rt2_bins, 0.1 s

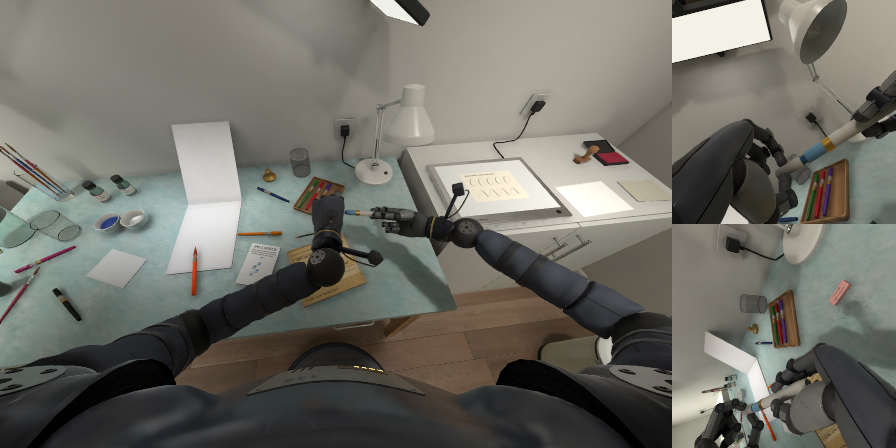R 494 -110 207, 2 99 11, 71 7 -70, 5, tips 16 36 123, 24 56 125, 5 57 125, -9 40 60, -20 37 56. L 503 7 215, 65 6 -76, -76 9 -64, 2, tips 18 -34 106, 19 -57 108, 7 -45 63, -10 -43 56, -21 -39 52. Base. Head 0 55. Camera 122 0 700, 57 0 -82, 0 -100 0

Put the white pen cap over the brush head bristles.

0 128 128 128 128 128 128 255 128 128 128 128 128 128 128 128 128 128 128 128 128 128 128 128 126 128 128 128 128 255 128 128 128 128 128 128 128 128 128 128 128 128 128 128 128 128 128 128 128 128
